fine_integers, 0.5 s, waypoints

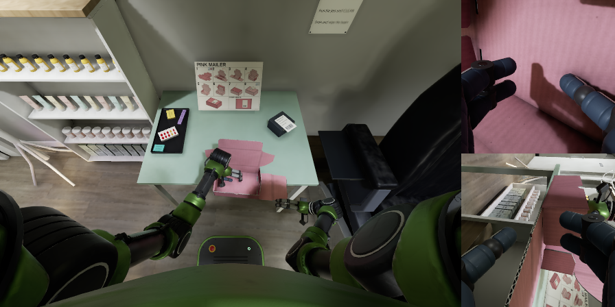R 331 -245 15, 19 96 -19, -9 21 97, 39, tips 0 -29 145, 12 28 146, -12 28 147. L 459 -23 34, -3 -55 -83, 4 83 -56, 40, tips 0 29 145, 12 -28 146, -12 -28 147. Base. Head 0 60. Camera 95 -2 936, 50 0 -87, 0 -100 0
33062,-24513,1535,752,22770,18615,3946,0,-2870,14546,1152,2766,14649,-1151,2806,14671,45898,-2315,3416,-788,-29932,9070,3985,0,2906,14549,1152,-2797,14635,-1152,-2781,14655,0,0,0,13,10474

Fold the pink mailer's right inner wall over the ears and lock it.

36667,-25853,2164,597,21973,18080,3960,0,-2861,14547,1151,2776,14643,-1151,2846,14664,45731,-2131,2424,-800,-29873,9099,6681,0,5596,14652,1152,-2753,14627,-1152,-2745,14660,-2,4,3,15,10474
